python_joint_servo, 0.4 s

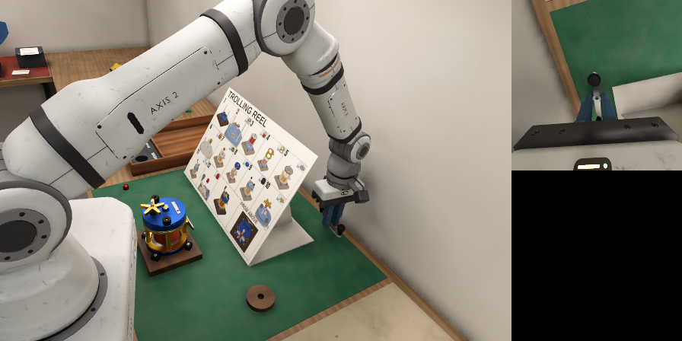R joints -23 58 86 0 36 105, 622 238 861, 0 0 -100, -99 -14 0, 15. Torso joints 605. Base. Camera 241 -365 1450, 23 80 -55, 97 -23 7
arm.servo_j([-0.400, 1.004, 1.497, 0.001, 0.636, 1.832])
arm.gripper.move(0.015)
torso.move(0.605)
base.move(0.000, 0.000, 0.000)

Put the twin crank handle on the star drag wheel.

arm.servo_j([-0.413, 0.808, 1.520, 0.002, 0.813, 1.807])
arm.gripper.move(0.000)
